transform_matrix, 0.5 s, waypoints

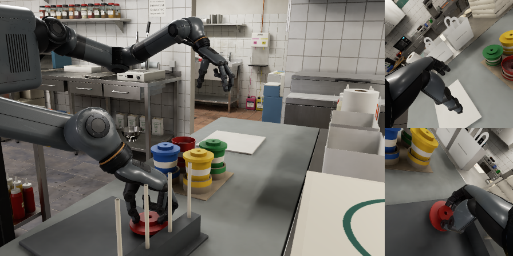R 641 -136 40, 0 0 -100, 87 49 0, 35, tips 16 19 123, 26 72 125, 6 70 124, -13 40 61. L 611 407 241, -1 -1 -100, -98 17 1, 92, tips 17 8 123, 29 -101 125, 6 -101 125, -13 -40 66. Camera 923 -662 392, -33 91 -26, 94 34 1
right matrix: -0.493 0.870 -0.005 0.641 0.870 0.493 0.001 -0.136 0.003 -0.004 -1.000 0.040; gripper: 0.035; thumb: 0.016 0.019 0.123; index: 0.026 0.072 0.125; middle: 0.006 0.070 0.124; ring: -0.013 0.040 0.061
left matrix: -0.173 -0.985 -0.009 0.611 -0.985 0.173 -0.006 0.407 0.008 0.008 -1.000 0.241; gripper: 0.092; thumb: 0.017 0.008 0.123; index: 0.029 -0.101 0.125; middle: 0.006 -0.101 0.125; ring: -0.013 -0.040 0.066

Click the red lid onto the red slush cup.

right matrix: -0.535 0.845 -0.006 0.634 0.845 0.535 -0.006 -0.083 -0.001 -0.008 -1.000 0.124; gripper: 0.021; thumb: 0.018 0.032 0.121; index: 0.025 0.065 0.124; middle: 0.006 0.064 0.123; ring: -0.013 0.041 0.058
left matrix: -0.173 -0.985 -0.008 0.610 -0.985 0.173 -0.006 0.407 0.008 0.007 -1.000 0.241; thumb: 0.017 0.008 0.124
